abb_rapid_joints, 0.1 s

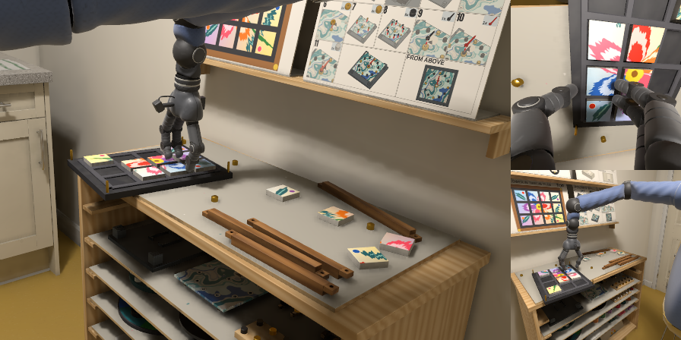R joints 101 31 -108 107 -69 4 98, 740 -70 69, 5 10 -99, 36 93 11, 62, tips 0 -44 177, 15 41 178, -15 41 178. Torso joints 642. Base. Camera -245 -902 493, 80 50 -33, 55 -83 7
MoveAbsJ [101.1,30.7,-108.0,107.4,-69.1,3.8,97.6], vmax, fine, tool0;
g_MoveTo 62.4;
Set_thumb [0.0,-43.6,176.6];
Set_index [15.2,41.3,178.3];
Set_middle [-15.2,41.4,178.3];
Set_torso [641.6];
Set_base [0.0,0.0,0.0];

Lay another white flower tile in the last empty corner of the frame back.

MoveAbsJ [102.5,33.2,-109.6,106.2,-69.4,5.5,92.8], vmax, fine, tool0;
g_MoveTo 65.5;
Set_thumb [0.0,-44.6,176.6];
Set_index [15.2,43.0,178.3];
Set_middle [-15.2,43.2,178.3];
Set_base [0.0,0.1,0.0];
